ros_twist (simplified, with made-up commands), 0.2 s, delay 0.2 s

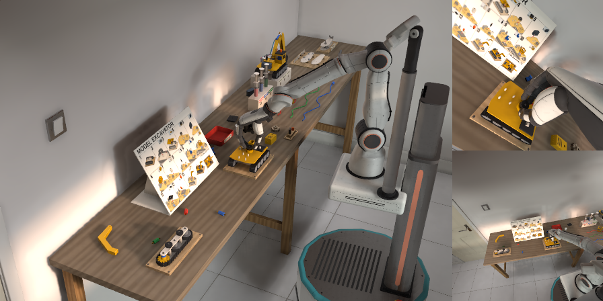R 563 129 102, 1 0 -100, 100 -4 1, 22, tips 21 43 177, 34 86 178, 9 86 179, -14 57 94, -31 56 85. Base. Camera -154 2231 1447, 31 -79 -53, -93 -37 0

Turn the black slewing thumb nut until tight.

twist: {linear: {x: 0.003, y: 0.003, z: -0.001}, angular: {x: 0.02, y: 0.00, z: -1.37}}
gripper: {position: 0.004}
thumb: {thumb_x: 0.005, thumb_y: 0.073, thumb_z: -0.019}
index: {index_x: -0.003, index_y: -0.006, index_z: -0.008}
middle: {middle_x: -0.005, middle_y: -0.044, middle_z: -0.007}
ring: {ring_x: 0.001, ring_y: 0.005, ring_z: -0.016}
little: {little_x: 0.003, little_y: 0.000, little_z: -0.016}
cmd_vel: {linear: {x: 0.000, y: 0.000}, angular: {z: 0.00}}
